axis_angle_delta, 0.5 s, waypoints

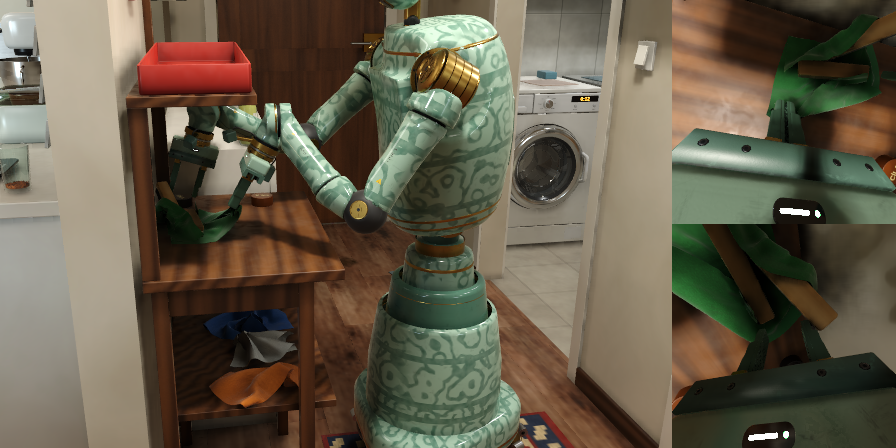R 634 -86 860, 32 1 -95, 95 1 32, 46. L 518 75 869, 50 0 -87, 0 -100 0, 2. Base. Camera 572 1622 1324, -17 -93 -31, -98 18 0

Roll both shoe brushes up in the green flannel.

right position: 0.1 0.0 -0.7; rotation: -0.02 1.00 0.00 6.4
left position: 0.0 0.0 0.0; gripper: 0.0
base: 0.0 0.0 0.0
